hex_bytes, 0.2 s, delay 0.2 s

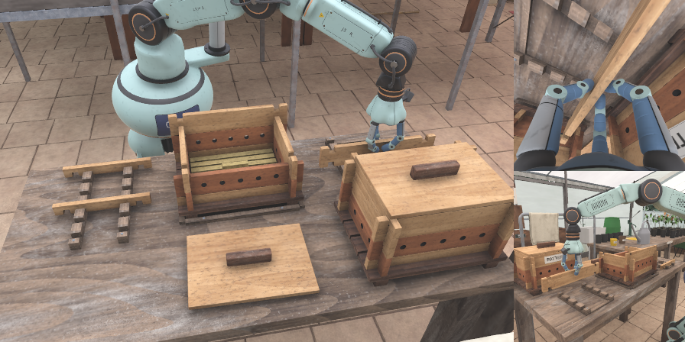R 320 663 896, 1 100 0, 18 0 -98, 15, tips 0 -17 147, 12 8 145, -12 8 145. Base. Camera 775, 0 64 77, 100 1 0

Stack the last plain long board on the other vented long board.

6D183062B80A8037FFFFF8008117FB80E7F88097F27FA809800800800
